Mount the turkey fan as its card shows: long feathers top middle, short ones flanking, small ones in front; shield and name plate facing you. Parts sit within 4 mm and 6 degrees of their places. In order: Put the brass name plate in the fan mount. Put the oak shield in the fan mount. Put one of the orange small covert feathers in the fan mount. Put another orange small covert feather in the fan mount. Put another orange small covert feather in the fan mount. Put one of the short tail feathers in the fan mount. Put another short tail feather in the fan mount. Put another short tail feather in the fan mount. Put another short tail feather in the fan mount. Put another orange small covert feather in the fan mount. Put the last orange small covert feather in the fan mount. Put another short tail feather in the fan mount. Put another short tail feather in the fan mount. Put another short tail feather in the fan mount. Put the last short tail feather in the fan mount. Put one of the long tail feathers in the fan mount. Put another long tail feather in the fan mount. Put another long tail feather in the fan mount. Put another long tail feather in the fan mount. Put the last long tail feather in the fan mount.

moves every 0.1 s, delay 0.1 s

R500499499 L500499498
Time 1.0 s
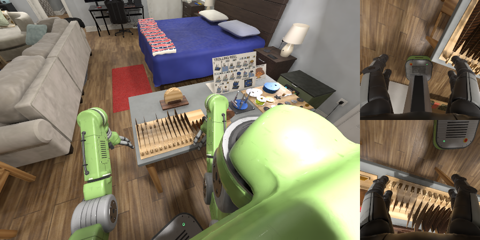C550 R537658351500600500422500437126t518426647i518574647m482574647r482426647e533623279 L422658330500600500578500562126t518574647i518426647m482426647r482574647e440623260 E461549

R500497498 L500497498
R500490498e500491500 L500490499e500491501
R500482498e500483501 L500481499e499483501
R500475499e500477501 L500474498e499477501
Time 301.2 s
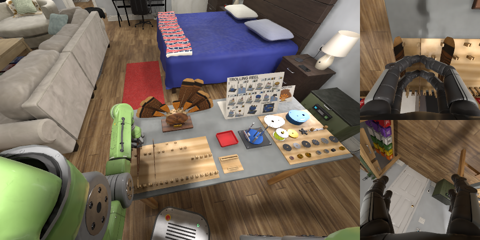C553 R694634227564577498450544575126t518426647i518574647m482574647r482426647e587624230 L440673341503600496599498515000t519505645i518494645m482494645r482505645e452613268 E512552

L516464507509510493500
L518463509511512492500
L518464509512513491500
L518464509512512491500
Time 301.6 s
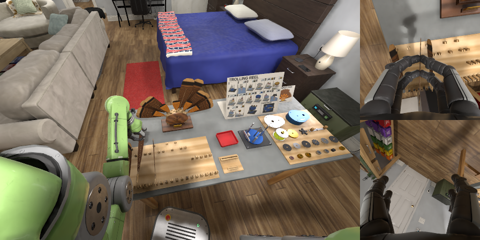C553 R694634227564577498450544575126t518426647i518574647m482574647r482426647e587624230 L448658345512599508599488500000t519505645i518494645m482494645r482505645e452613266 E512552

L518465509512512491500
L519466509512512492500
L519467510512512491500
L518467510512512491500
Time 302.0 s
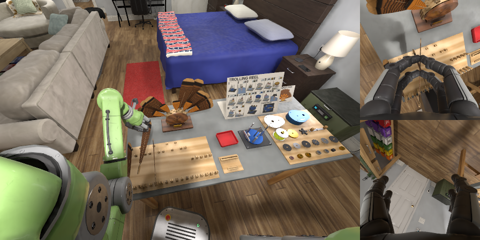C553 R694634227564577498450544575126t518426647i518574647m482574647r482426647e587624230 L456643349526594522595478479000t519505645i518494645m482494645r482505645e452613265 E512552

L517467510512512491500
L517467509512512491500
L517468509512512491500
L518468509512512491500
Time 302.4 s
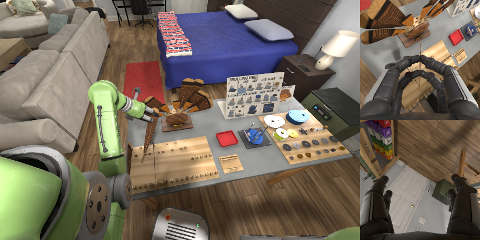C553 R694634227564577498450544575126t518426647i518574647m482574647r482426647e587624230 L465629354542585532586473458000t519505645i518494645m482494645r482505645e451612268 E512552

L518468509512512491500
L518468508512512491500
L518468508512512491500
L518468508512512492500
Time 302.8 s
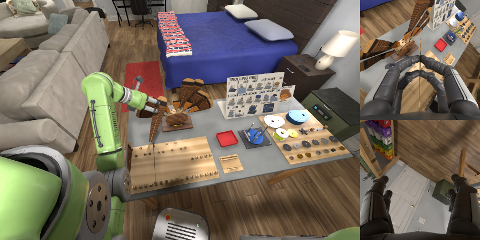C553 R694634227564577498450544575126t518426647i518574647m482574647r482426647e587624230 L474615358558572537574472438000t519505645i518494645m482494645r482505645e450611272 E512552

L517468509512512492500
L517468509512512491500
L517468510512513491500
L518467510512513491500
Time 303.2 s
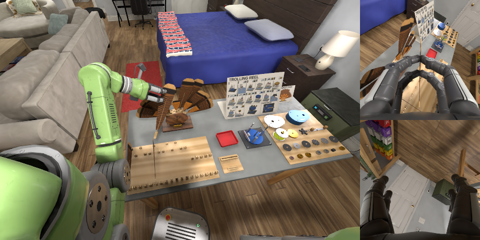C553 R694634227564577498450544575126t518426647i518574647m482574647r482426647e587624230 L482601363573558536558476422000t519505645i518494645m482494645r482505645e449608278 E512552

L518465509512512491500
L518465509512512492500
L517466510512512492500
L516471511511511492500
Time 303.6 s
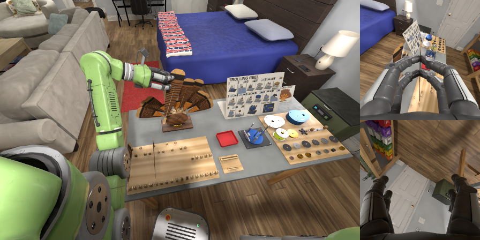C553 R694634227564577498450544575126t518426647i518574647m482574647r482426647e587624230 L491586367585543530539485409000t519505645i518494645m482494645r482505645e448604287 E512552

L513476511510510492500
L510481510508508493500
L508485508506506495500
L506489505505505496500
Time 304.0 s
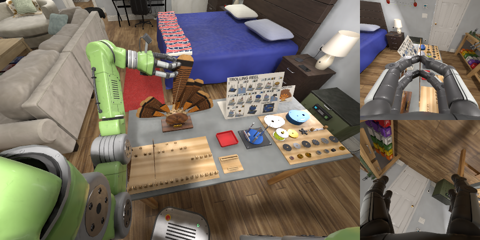C553 R694634227564577498450544575126t518426647i518574647m482574647r482426647e587624230 L498575372593530521524495403000t519505645i518494645m482494645r482505645e448600296 E512552

L504491503504504497500
L502494502503502498500
hold
L499499499500500499500
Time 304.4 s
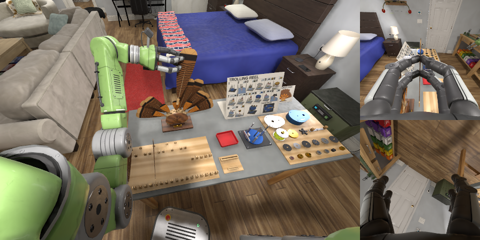C553 R694634227564577498450544575126t518426647i518574647m482574647r482426647e587624230 L500571374595525517517500402000t519505645i518494645m482494645r482505645e448598299 E512552

hold
L498500499
L495503503
L490507511501500499500i500543464m500543464r500459467
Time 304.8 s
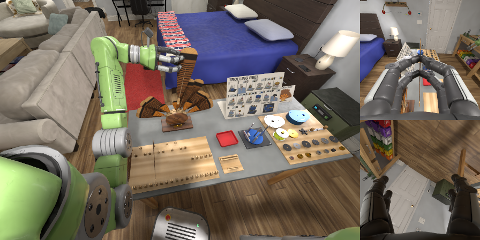C553 R694634227564577498450544575126t518426647i518574647m482574647r482426647e587624230 L500571374596524517517500402000t519505645i518494645m482494645r482505645e448598300 E512552

L483511520502499498500
L478516527502499497500
L474521532502499497500
L472525535502499496500
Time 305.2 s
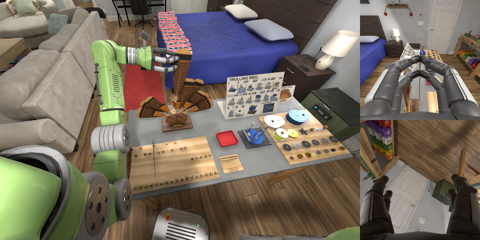C553 R694634227564577498450544575126t518426647i518574647m482574647r482426647e587624230 L495576382596521518518501402000t519505645i518494645m482494645r482505645e445598304 E512552

L475529535502499495500
L481532532502499495500
L489533524501499495500
L496533515500499495500
